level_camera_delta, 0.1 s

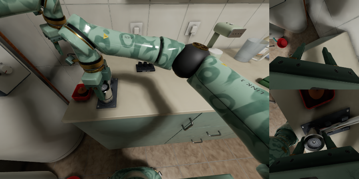R -129 291 246, 1 100 0, 4 0 100, 57. L -347 212 462, -29 94 19, 56 0 83, 60. Base. Head -4 49. Camera 358, 0 75 66, 100 0 0

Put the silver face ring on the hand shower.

R500501500500516500515 L500500500
